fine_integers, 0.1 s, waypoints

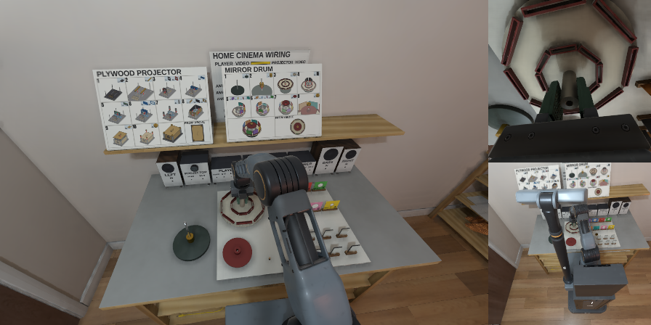R 577 112 72, 1 0 -100, 1 -100 0, 24. Base. Head -6 39. Camera 25 158 740, 77 -8 -63, -10 -100 0
57695,11232,7211,31384,150,104,2377,0,0,0,-996,6817

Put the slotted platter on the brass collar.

57605,11393,9317,31371,149,106,0,-9,0,7,-1117,6851
